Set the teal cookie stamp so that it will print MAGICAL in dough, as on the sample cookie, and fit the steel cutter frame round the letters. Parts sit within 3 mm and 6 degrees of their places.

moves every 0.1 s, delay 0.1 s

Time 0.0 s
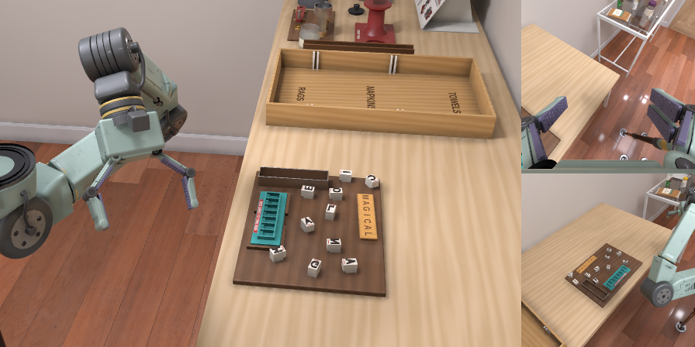C535 R457646430525573437411493456120e445663534

hold
B505502500
B517507500
B531513500
B540517500
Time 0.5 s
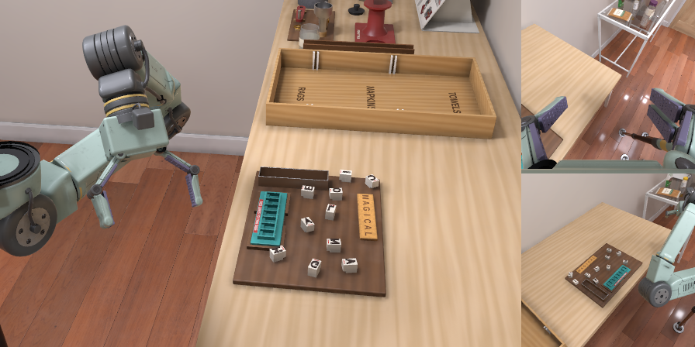C535 R462646434526574437411493456120e450663538

B539517501
B528512501
hold
hold
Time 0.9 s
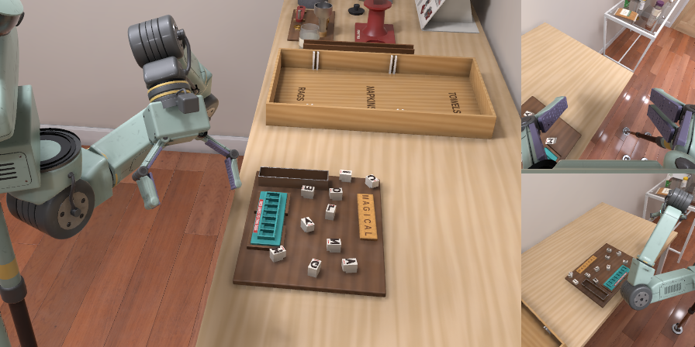C535 R474647443525573437411492456120e460663547

hold
hold
hold
hold
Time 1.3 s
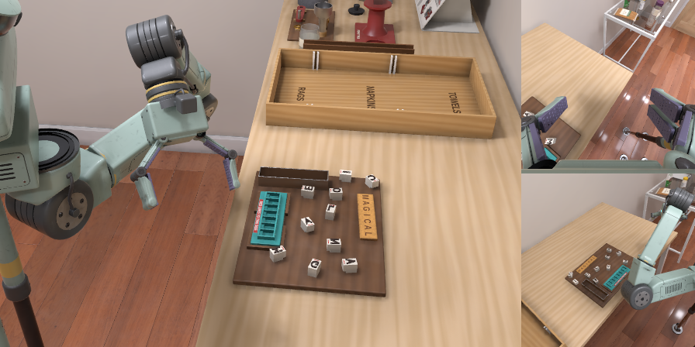C535 R472646442525573437411493456120e460663546

hold
hold
R506502510500496500500
R512505521501491500500
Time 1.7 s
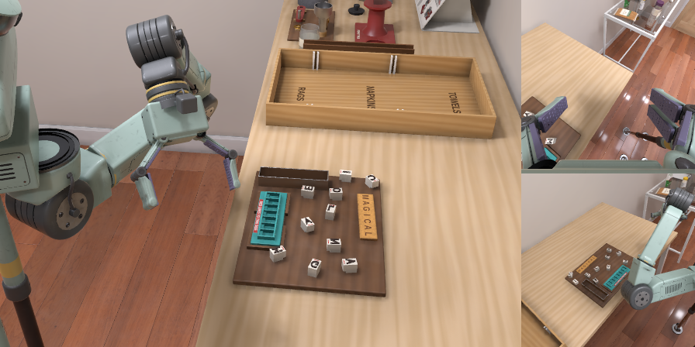C535 R473647443527573438411493454120e459664547

R519510535502485500500
R523514543503481500500
R526517547503480500500
R526520548503479501500
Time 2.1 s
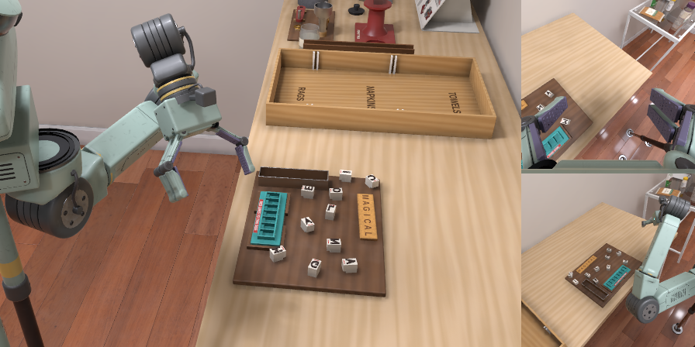C535 R481651457539575446423494436120e450668553

R526522548503479501500
R526523549503478501500
R527523549503478501500e462508513
R526524548503479501500e462504511
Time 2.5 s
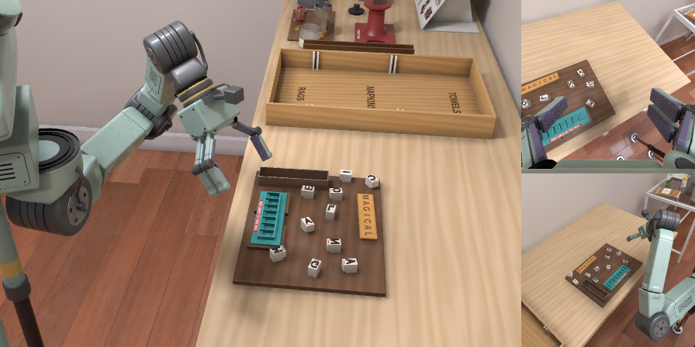C535 R494661480553578465449496414120e433676560

R526525549503479501500
R526526549503479501500
R526528549503479501500
R525527546502479501500
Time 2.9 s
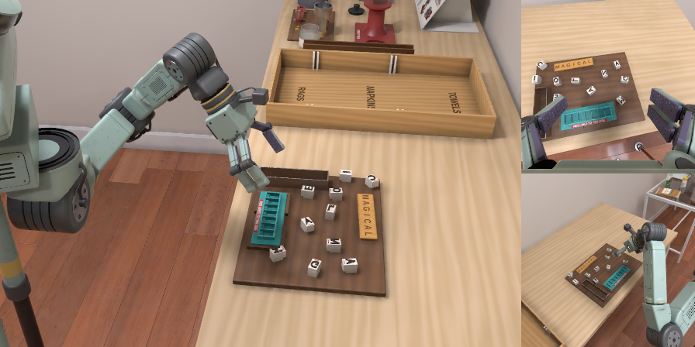C535 R504672500558580484476498403120e422680562

R521523539502482501500
R515516527502487501500
R508509515
hold
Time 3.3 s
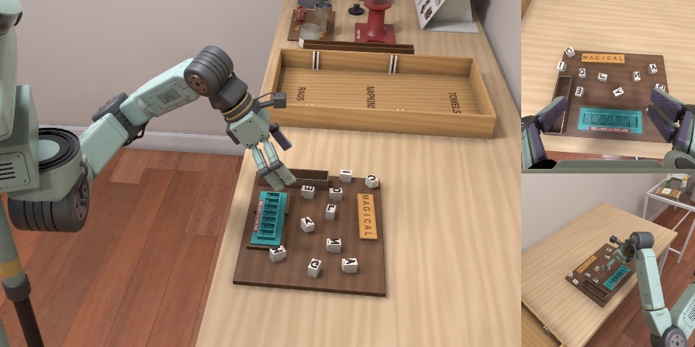C535 R511679512559581497495500400120e419682563

hold
hold
hold
hold
R500499499
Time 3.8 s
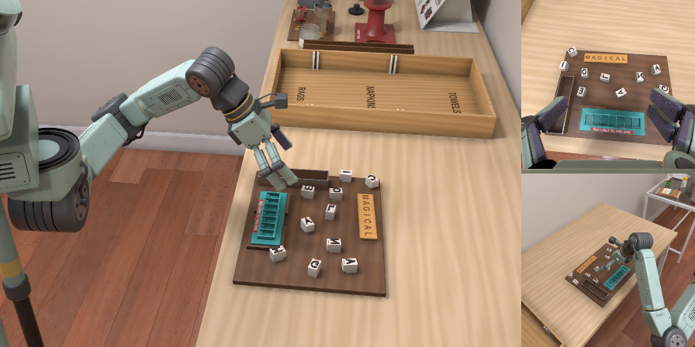C535 R511680513559581497495500400120e419683563

hold
hold
hold
R508506500500502506460
R516514501501504513460
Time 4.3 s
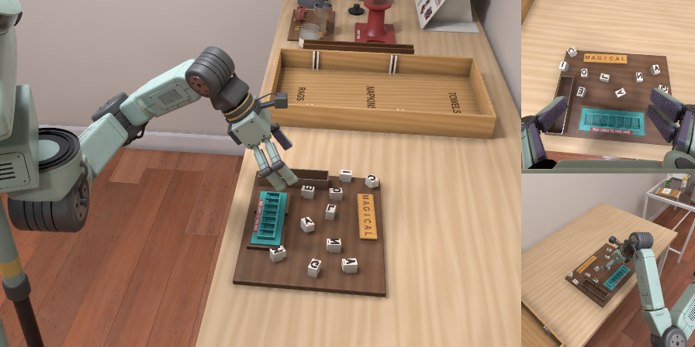C535 R511680512559581497495500400120e420682563

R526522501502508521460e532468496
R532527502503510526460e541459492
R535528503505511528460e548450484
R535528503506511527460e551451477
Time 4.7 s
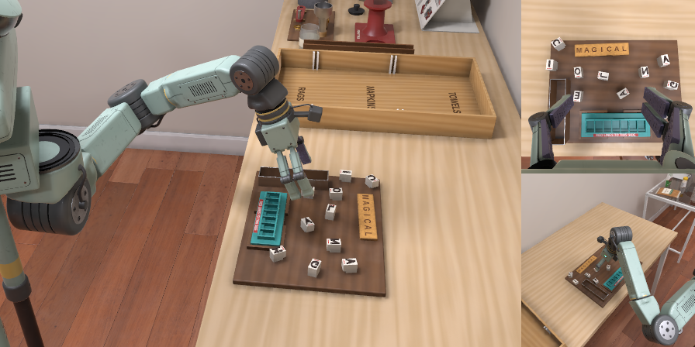C535 R520688513535594494485500401102e432671561

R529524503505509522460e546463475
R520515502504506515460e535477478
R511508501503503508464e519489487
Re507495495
